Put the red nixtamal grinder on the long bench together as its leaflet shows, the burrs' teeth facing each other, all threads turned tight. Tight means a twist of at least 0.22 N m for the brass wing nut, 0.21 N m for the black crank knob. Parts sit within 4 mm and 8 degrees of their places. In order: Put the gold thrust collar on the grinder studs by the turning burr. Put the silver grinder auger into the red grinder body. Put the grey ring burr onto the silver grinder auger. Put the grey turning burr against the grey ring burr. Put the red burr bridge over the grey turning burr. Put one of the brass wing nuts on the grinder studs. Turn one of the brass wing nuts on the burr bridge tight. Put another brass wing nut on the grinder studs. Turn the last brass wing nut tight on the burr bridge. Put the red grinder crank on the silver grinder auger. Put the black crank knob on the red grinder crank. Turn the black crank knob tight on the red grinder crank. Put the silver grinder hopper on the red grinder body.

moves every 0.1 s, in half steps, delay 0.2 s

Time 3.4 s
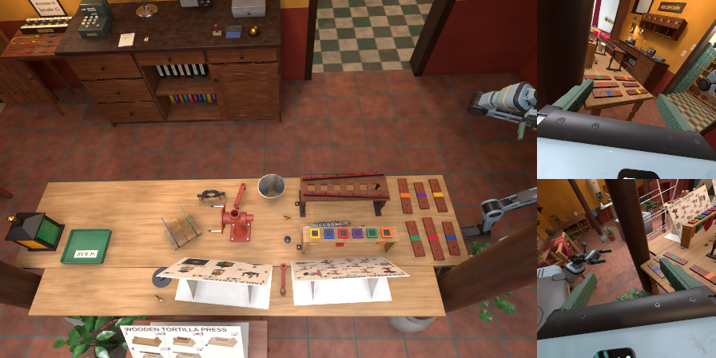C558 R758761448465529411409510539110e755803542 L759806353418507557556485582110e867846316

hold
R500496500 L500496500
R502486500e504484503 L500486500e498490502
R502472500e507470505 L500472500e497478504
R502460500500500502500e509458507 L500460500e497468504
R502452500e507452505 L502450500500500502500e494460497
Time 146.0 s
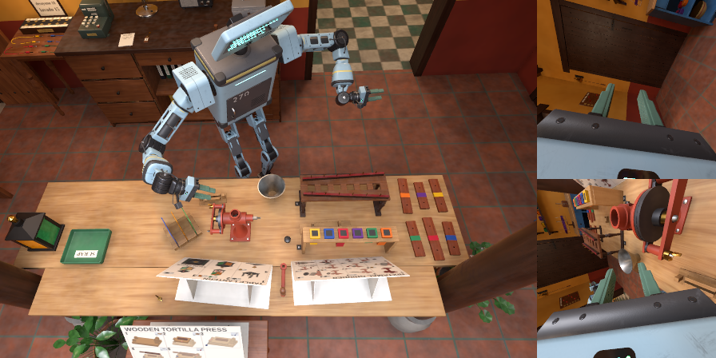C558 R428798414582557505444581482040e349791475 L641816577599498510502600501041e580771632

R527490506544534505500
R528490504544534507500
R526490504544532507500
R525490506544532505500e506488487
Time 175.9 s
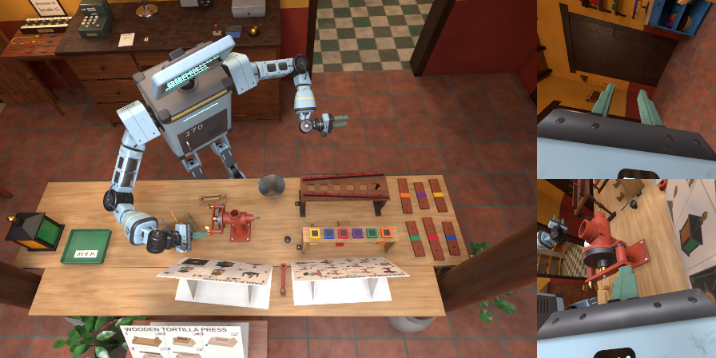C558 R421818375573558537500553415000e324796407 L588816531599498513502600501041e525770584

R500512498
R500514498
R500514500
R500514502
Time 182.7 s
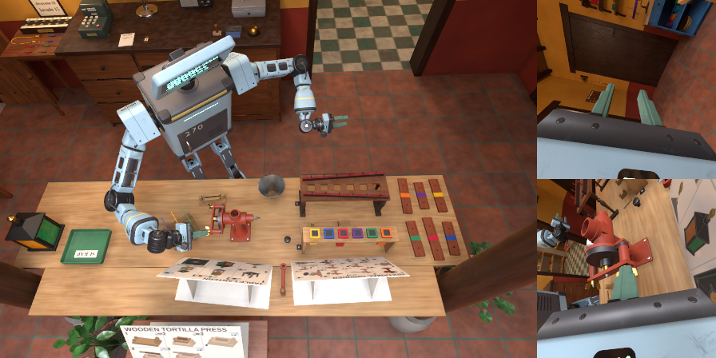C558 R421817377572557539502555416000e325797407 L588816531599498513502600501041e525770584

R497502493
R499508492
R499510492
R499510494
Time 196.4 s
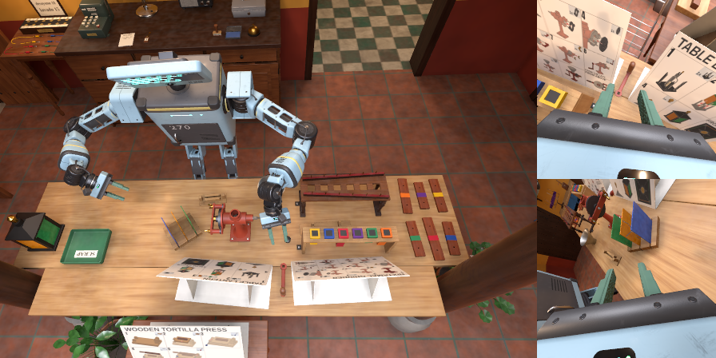C558 R327803417580558486450553432040e258781497 L500798359514579440403500477041e528757460

L506604503
L504606503
L502600500498500500500
L504594499e489530494
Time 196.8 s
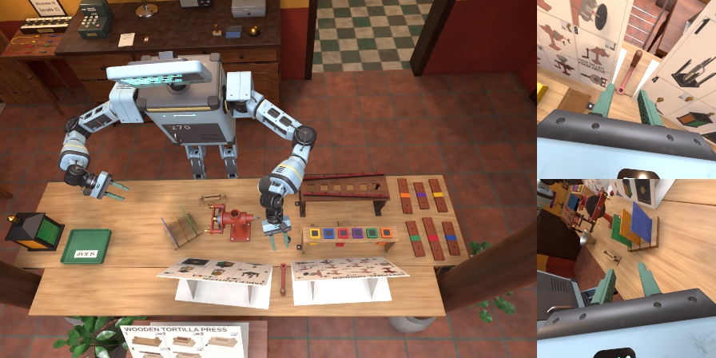C558 R327803417580558486450553432040e258781497 L501818360514579441403500477041e527764461

L505582497
L503568492
L501550490
L501534492
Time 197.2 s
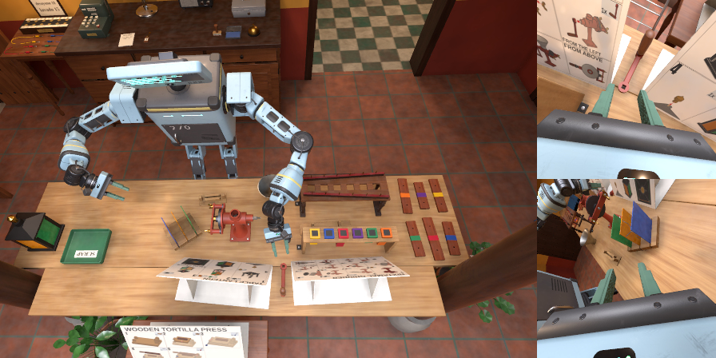C558 R327803417580558486450553432040e257781497 L501837359514579440403500477041e525771459

L501518494
L502510498
hold
hold
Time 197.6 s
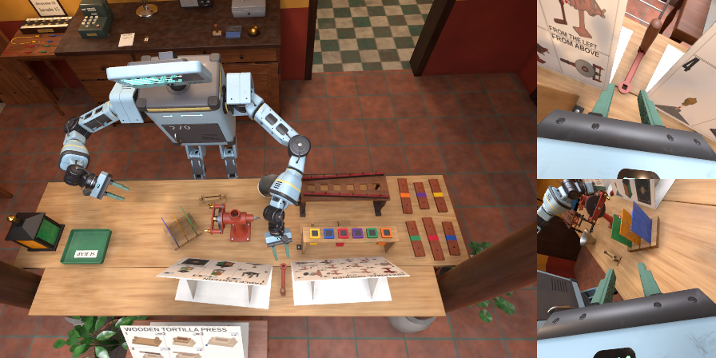C558 R327803417580558486450553432040e257781497 L502844358514579440403500477041e522775458

hold
L501518492
L504538484
L505550481502500500500
L505546479
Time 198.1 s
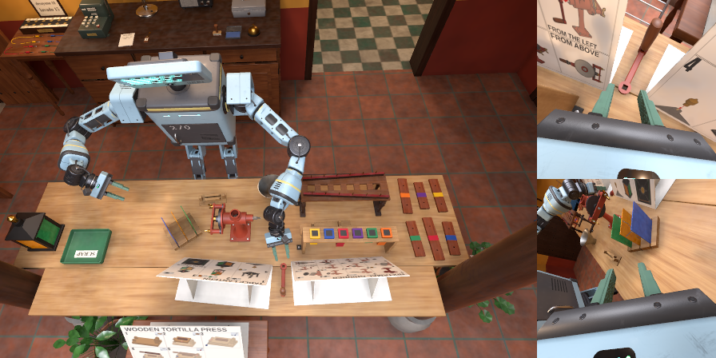C558 R327803417580558486450553432040e257781497 L502845357514579440403500477041e521776457

L503542482
L502534488
L503528490
L503524492
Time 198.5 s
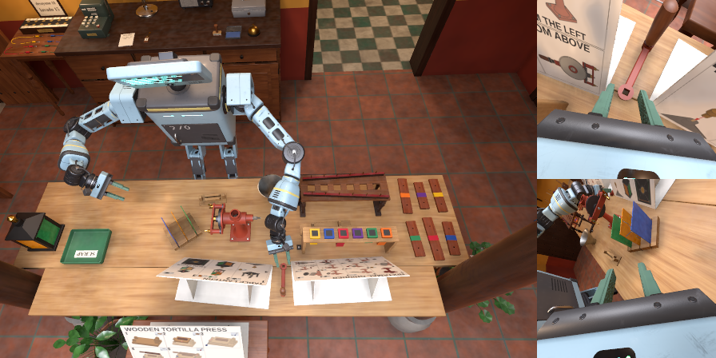C558 R327803417580558486450553432040e257781497 L503855353514579441403500477041e515781453

L503516496
hold
hold
L500498500500500500460
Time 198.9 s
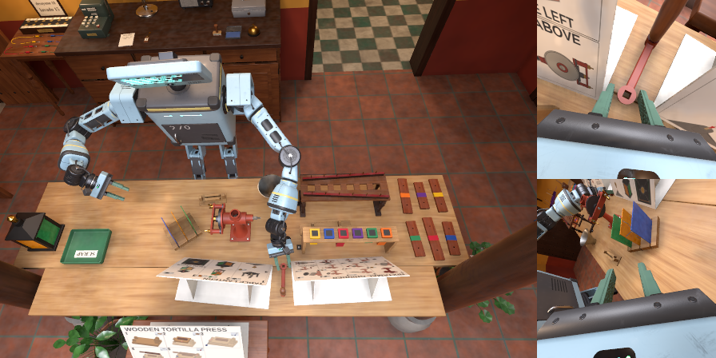C558 R327803417580558486450553432040e257781497 L503861351514579441403500477041e512783451

L500500498500500500460
L500500498500500500464
L500500500
hold
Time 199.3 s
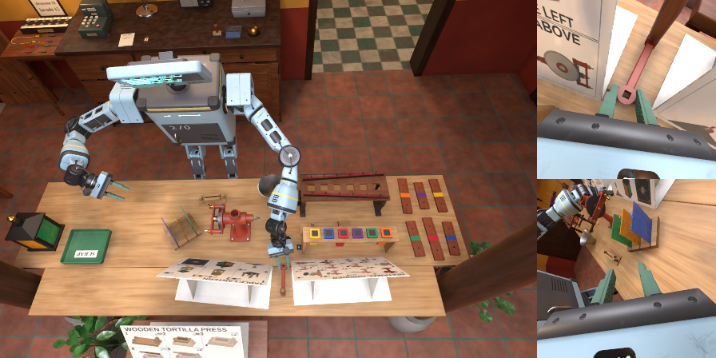C558 R327803417580558486450553432040e257781497 L503861351514579441403500477029e511783451

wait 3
L500480502
L499456504
L499426506
L496410514
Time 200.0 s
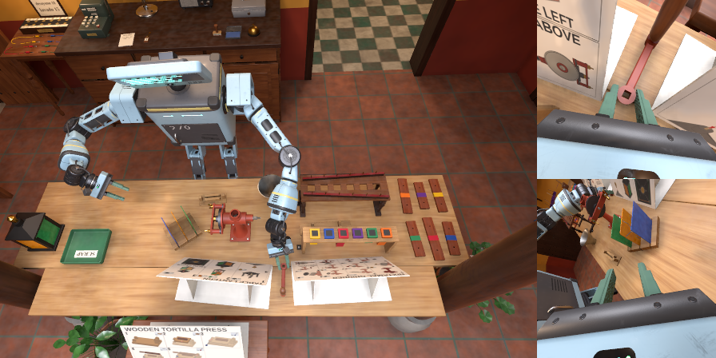C558 R327803417580558486450553432040e257781497 L503860352514580441403500477029e512783451

L495398518501496504500
L495398521507492507500
L494396523510490512500
L492396525514486516500e521448507
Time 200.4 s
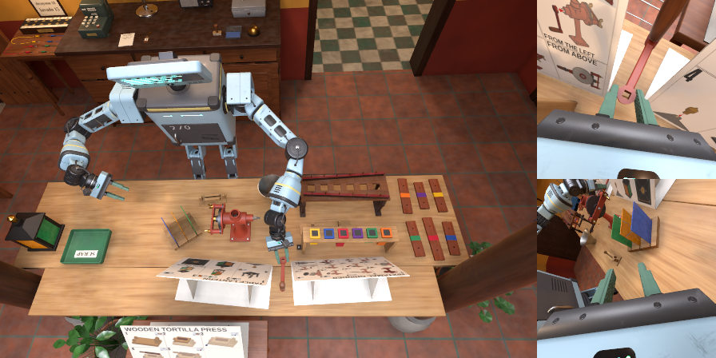C558 R327803417580558486450553432040e257781497 L503841354514580442403499476029e520774455

L490396527517480521500
L490398529520476525500
L487402532526474528500
L486408538529470533500
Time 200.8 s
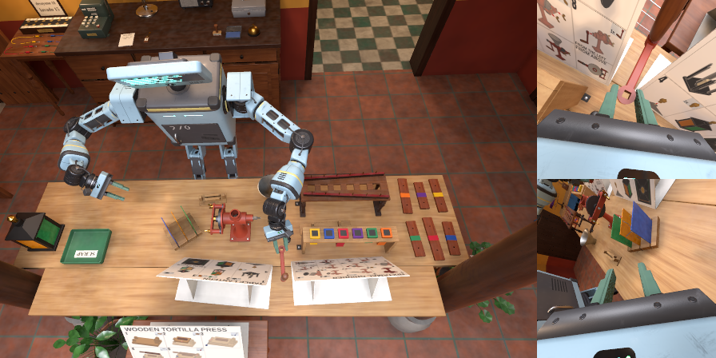C558 R327803417580558486450553432040e257781497 L501819360511587452407492465029e524764457

L484424540529468533500
L484440540529468533500
L482456540529468535500
L482464540531468535500
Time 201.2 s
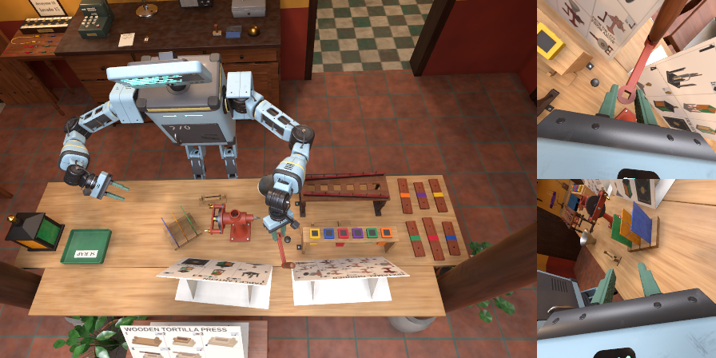C558 R327803417580558486450553432040e257781497 L499801368498596473420483443029e524757455

L482474540531468533500
L482480538531468533500e502494502
L482490538531468533500
L484496538529466533500
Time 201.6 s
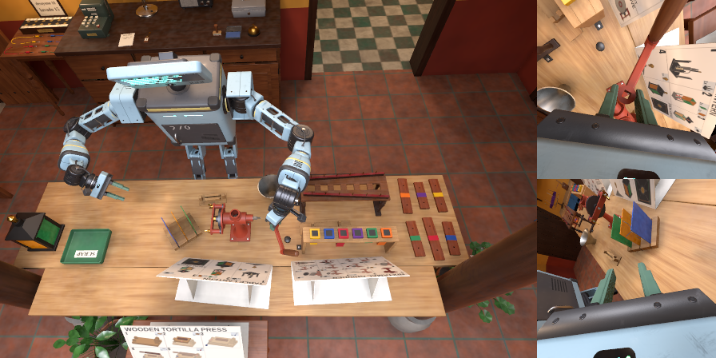C558 R327803417580558486450553432040e257781497 L495793376478597493440481422029e523755453

L484508538529466533500
L484514536531468533500
L483526534531468533500
L483538534529468533500
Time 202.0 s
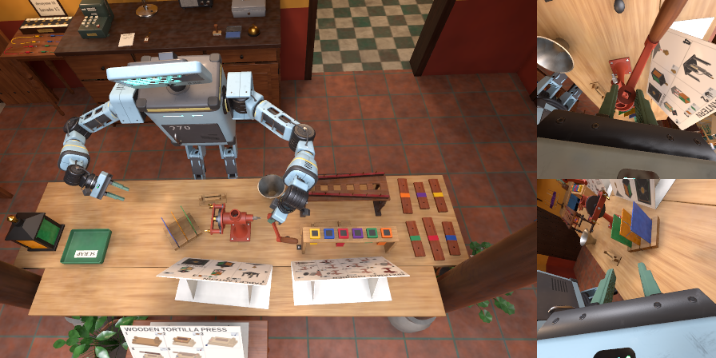C558 R327803417580558486450553432040e257781497 L491792385455589507466490407029e525757456

L485554534529468533500
L487566530528470530500
L489570523523476524500e510532526
L490568515516484517500
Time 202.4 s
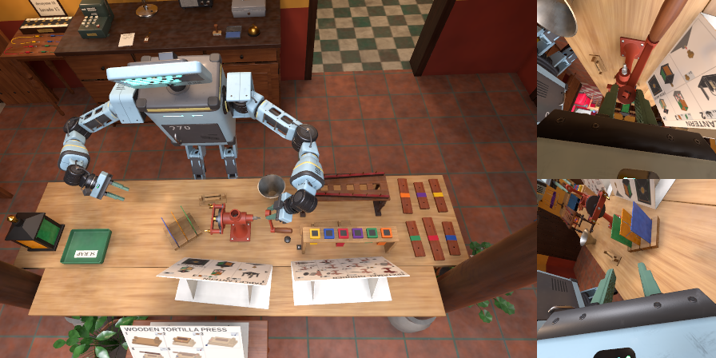C558 R327803417580558486450553432040e257781497 L488800392432572513490508401029e528764462

L493564507507492507500
L493558503502498502500
L490540500
L486524502
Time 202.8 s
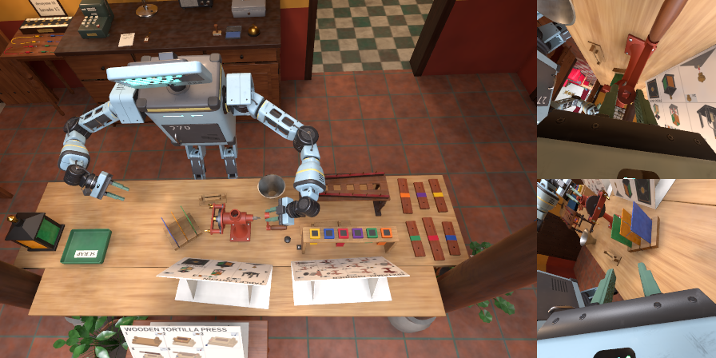C558 R327803417580558486450553432040e257781497 L485815396422561512501520402029e529771466

L490510500
L496504501
L500502500
hold
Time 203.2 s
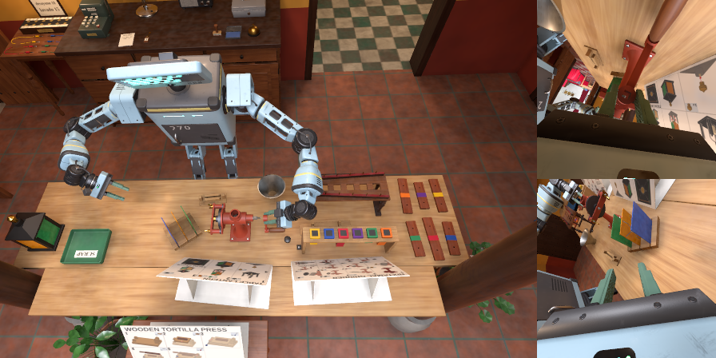C558 R327803417580558486450553432040e257781497 L483821396422561512501519402029e528774465

hold
hold
L498496502502500500500
L493496503502500498500
L490496502502500498500
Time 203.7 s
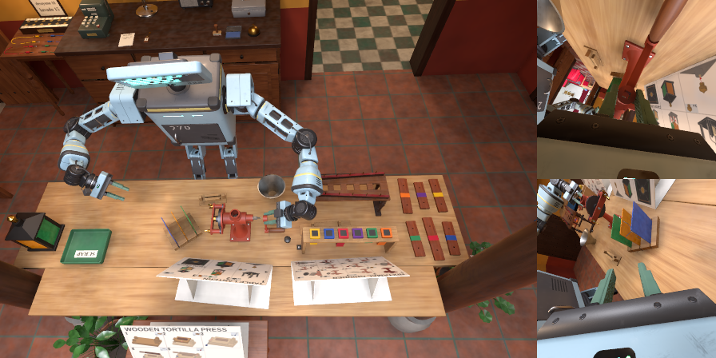C558 R327803417580558486450553432040e257781497 L483822396422561512501519402029e528774465

L490496500
L490498499
L490498499
L490500500
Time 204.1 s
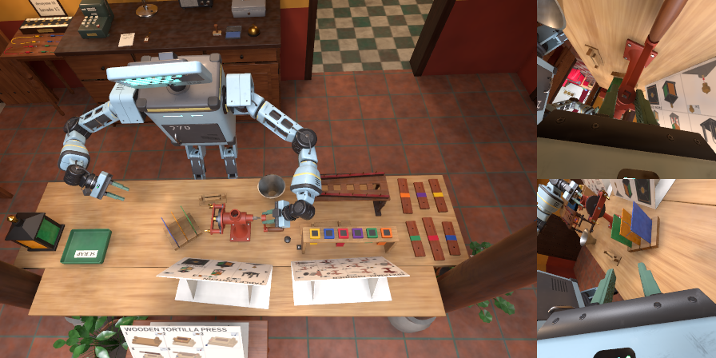C558 R327803417580558486450553432040e257781497 L481821397422561513501521402029e528774465

L490500500
L490500500
L490498500
L490498500
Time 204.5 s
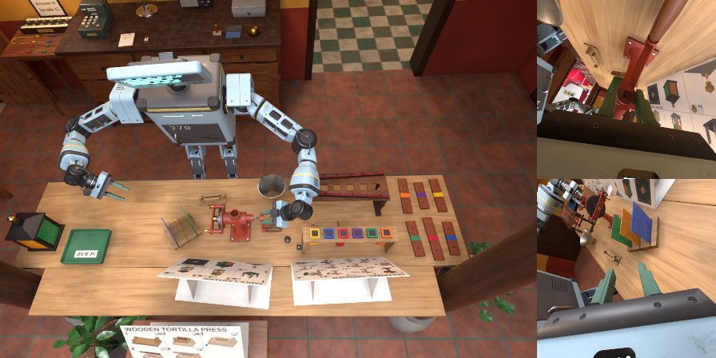C558 R327803417580558486450553432040e257781497 L479821396422561513501521402029e528774465

L490500500
L488500500
L488500498
L488500498
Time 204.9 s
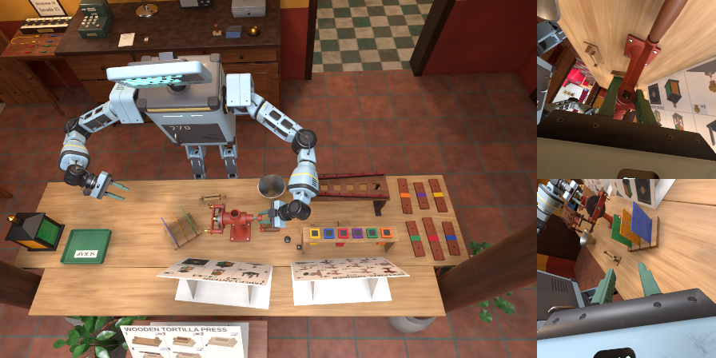C558 R327803417580558486450553432040e257781497 L477821397422561513501521402029e528774465

L490500500
L490500500
L490500500
L488500500e499494496
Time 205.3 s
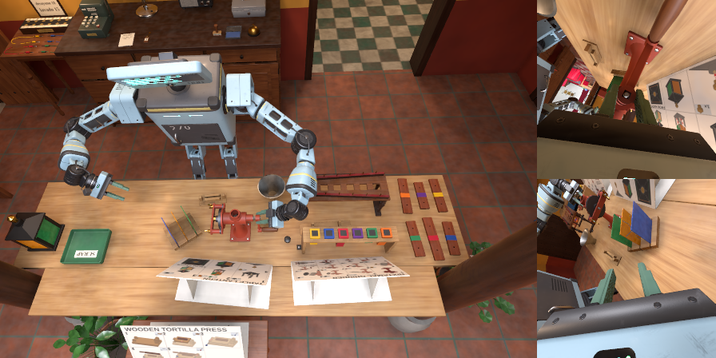C558 R327803417580558486450553432040e257781497 L475821396422561513501521402029e527775464

L488500498
L492500499
hold
hold
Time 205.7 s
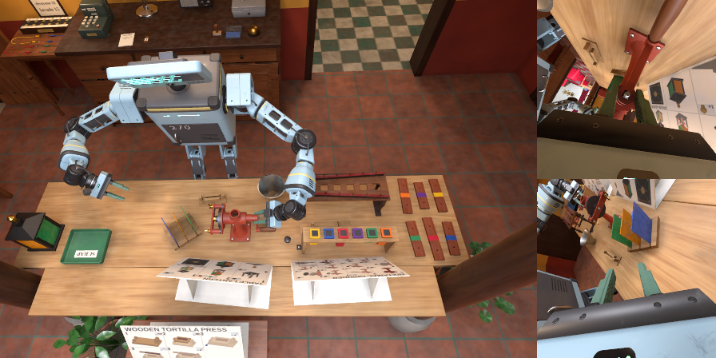C558 R327803417580558486450553432040e258781497 L472821396422561513501521402029e527774464

L500498500
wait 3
L498500500500500500517
hold
hold
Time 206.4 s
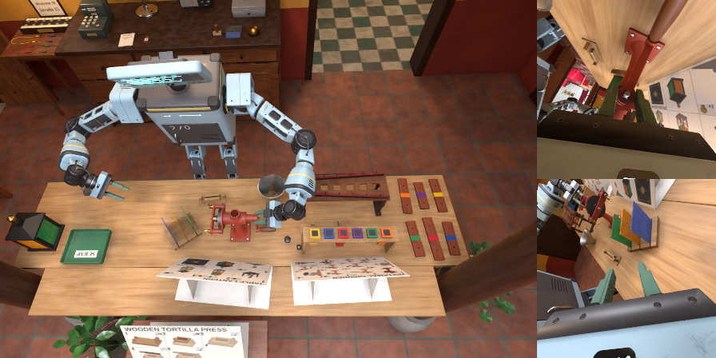C558 R327803417580558486450553432040e257781497 L472821396422561513501521402029e527774464

hold
hold
hold
L516488498
L533474497
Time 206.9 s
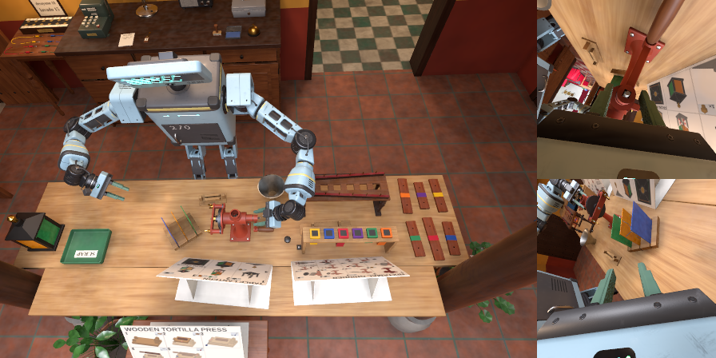C558 R327803417580558486450553432040e258781497 L472821396422561513501521402046e527774464

L545458495498502498500
L549452495495506493503
L545470497485516481500
L536496499476526472500
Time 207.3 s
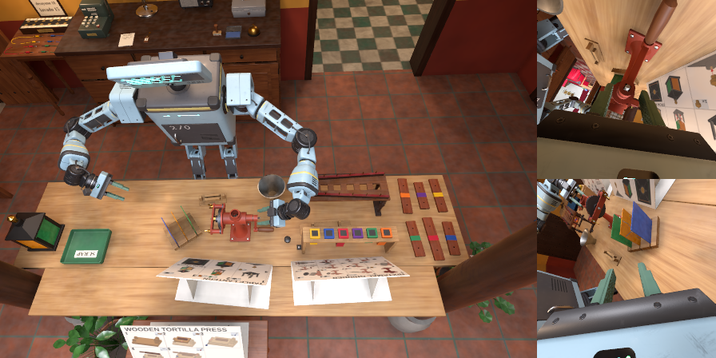C558 R327803417580558486450553432040e258781497 L478816396423562513500521402046e528772464

L526516500473530466500
L524524500471530463503
L522524499471532465500
L524524500471532465500
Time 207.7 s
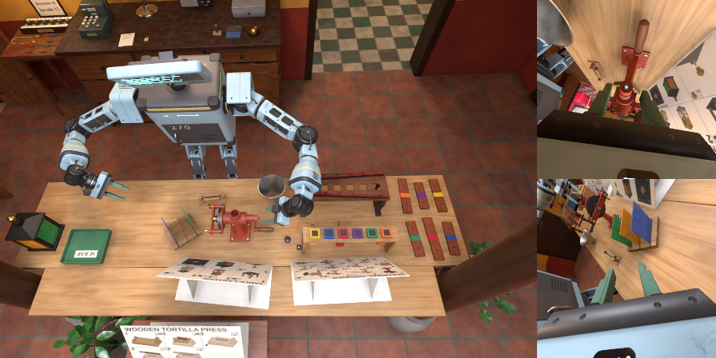C558 R327803417580558486450553432040e258781497 L486814395437577514487507401049e529768464

L525524498471530463500e510484512
L525524498471530463500
L523524497471530463500
L523524495471530465503
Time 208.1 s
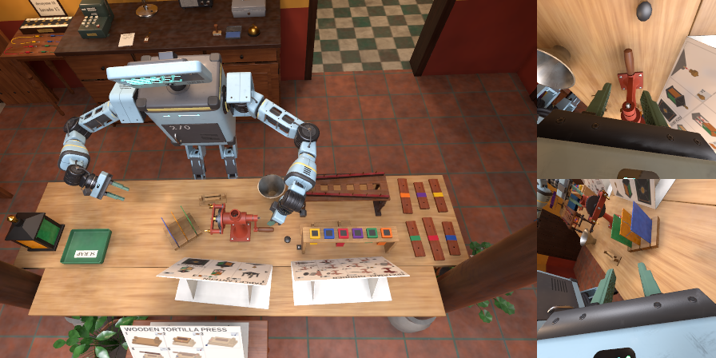C558 R327803417580558486450553432040e258781497 L491819395462592506464492407052e531765466

L523520495471532465500
L523520495471532465500
L523520495471530465500
L523520495471530463500
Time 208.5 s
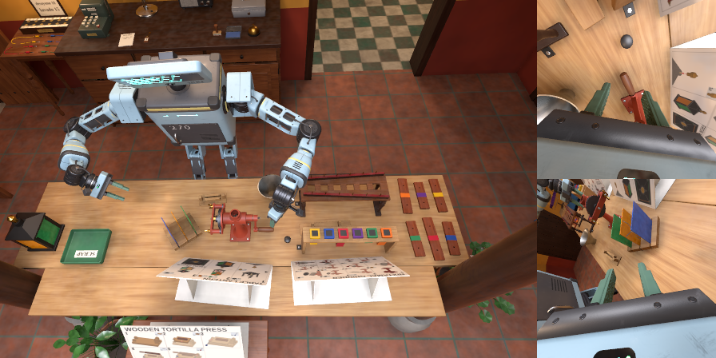C558 R327803417580558486450553432040e258781497 L496824394487599491440485421055e533764469

L523518493471530463500
L521516493471530465500
L521518493473530466500
L519522493475528468500
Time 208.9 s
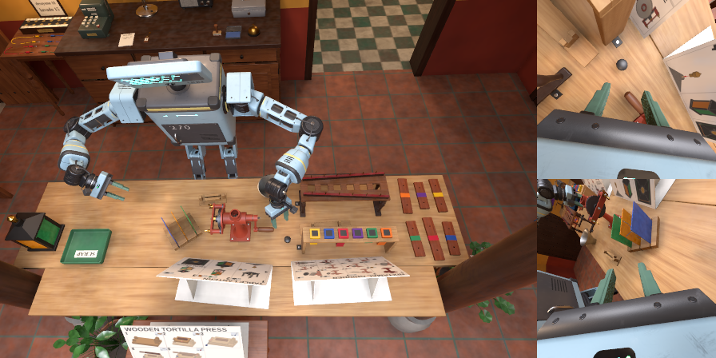C558 R327803417580558486450553432040e258781497 L501828393509595470420489441055e535764474

L516536490479522477500
L512548488486514484500
L508544489
L503532492
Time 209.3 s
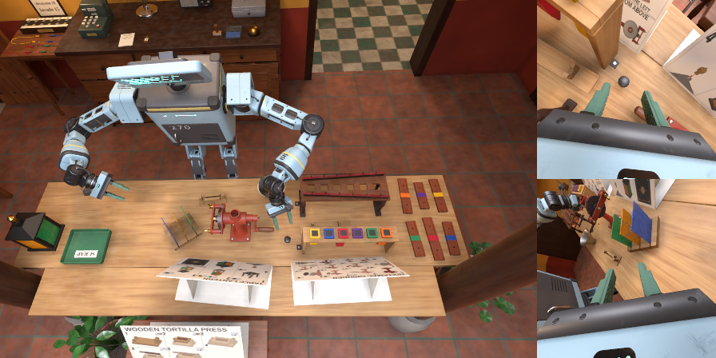C558 R327803417580558486450553432040e258781497 L505833391520584450409498460055e537766478

L503518496
L502510498
hold
hold
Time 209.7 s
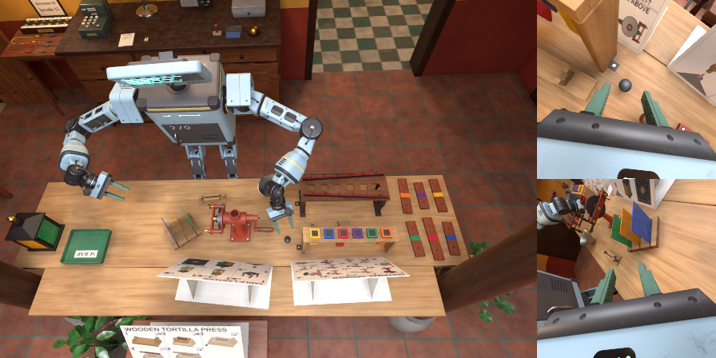C558 R327803417580558486450553432040e258781497 L506841389522582447408500462055e536769477

hold
L501518492498500500500
L505536482
L507546479
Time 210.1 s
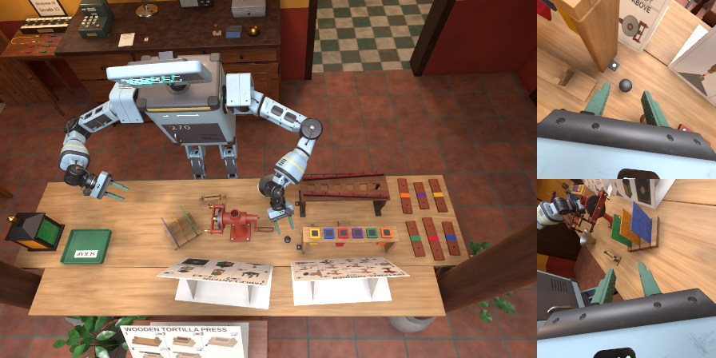C558 R327803417580558486450553432040e258781497 L506841389522582447408500462055e536769477

L509544479e485514478
L507540483
L504532486
L503532492
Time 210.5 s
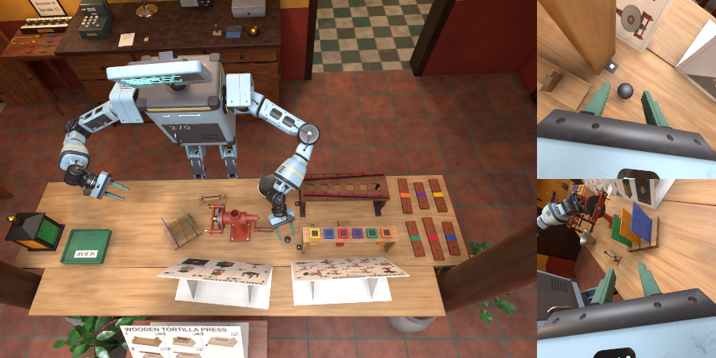C558 R327803417580558486450553432040e258781497 L508851384522582447408500462055e533773473

L503526492
L503514496
hold
hold
